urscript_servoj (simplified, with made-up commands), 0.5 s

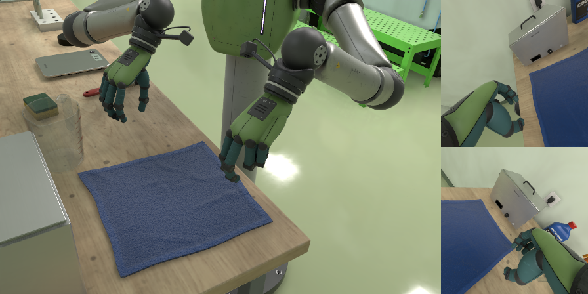R joints 66 29 -61 111 36 -108 77, 552 -105 1048, 1 0 -100, 96 -29 1, 44, tips 15 17 124, 21 76 125, 4 77 125, -12 76 122, -27 79 109. L joints 63 32 -40 84 54 -82 10, 671 195 1074, 1 -1 -100, -92 40 -1, 38, tips 15 -21 124, 23 -73 125, 6 -75 125, -10 -40 66, -21 -39 59. Camera 1219 337 1511, -77 -26 -58, -36 93 5
right: servoj([1.1598, 0.5064, -1.0730, 1.9369, 0.6271, -1.8799, 1.3384])
right: rq_move(137)
right: set_thumb([0.015, 0.017, 0.124])
right: set_index([0.021, 0.076, 0.125])
right: set_middle([0.004, 0.077, 0.125])
right: set_ring([-0.012, 0.076, 0.122])
right: set_little([-0.027, 0.079, 0.109])
left: servoj([1.1007, 0.5662, -0.7030, 1.4730, 0.9453, -1.4277, 0.1675])
left: rq_move(154)
left: set_thumb([0.015, -0.021, 0.124])
left: set_index([0.023, -0.073, 0.125])
left: set_middle([0.006, -0.075, 0.125])
left: set_ring([-0.010, -0.040, 0.066])
left: set_little([-0.021, -0.039, 0.059])

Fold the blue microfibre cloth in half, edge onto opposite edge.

right: servoj([1.1906, 0.4091, -1.3138, 1.8362, 0.6004, -1.9633, 1.7855])
right: rq_move(168)
right: set_thumb([0.016, 0.023, 0.124])
right: set_index([0.021, 0.072, 0.125])
right: set_middle([0.004, 0.074, 0.125])
right: set_little([-0.027, 0.077, 0.109])
left: servoj([1.0785, 0.4049, -0.7570, 1.1634, 1.0194, -1.2125, -0.2054])
left: rq_move(148)
left: set_thumb([0.015, -0.019, 0.124])
left: set_index([0.024, -0.074, 0.125])
left: set_middle([0.006, -0.074, 0.125])
left: set_ring([-0.010, -0.040, 0.067])
left: set_little([-0.021, -0.039, 0.060])
